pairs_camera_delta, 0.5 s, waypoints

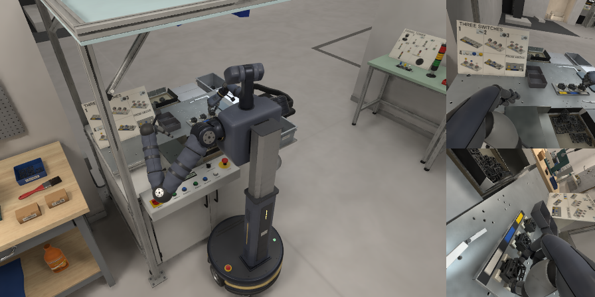R -78 -274 2188, -17 55 82, -82 39 -43, 17, tips 15 25 124, 15 68 126, 6 45 63, -10 42 56, -22 42 51. L -324 -89 1672, 55 26 79, 70 37 -61, 96, tips 15 12 123, 21 -106 124, 4 -106 125, -13 -107 122, -28 -104 102. Base. Camera 1350, -2 -77 -64

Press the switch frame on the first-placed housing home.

R: position x=+0 y=+9 z=+7 rotation rx=+0.0 ry=+0.0 rz=+0.2 grip=-15 thumb thumb_x=+1 thumb_y=+19 thumb_z=-5 index index_x=+3 index_y=-18 index_z=-5 middle middle_x=+0 middle_y=-1 middle_z=+0 ring ring_x=+0 ring_y=-1 ring_z=+1 little little_x=+0 little_y=+0 little_z=+0 | L: position x=+0 y=+0 z=+0 thumb thumb_x=+0 thumb_y=+0 thumb_z=+0 | base forward=+0 left=+0 turn_left=+0.0
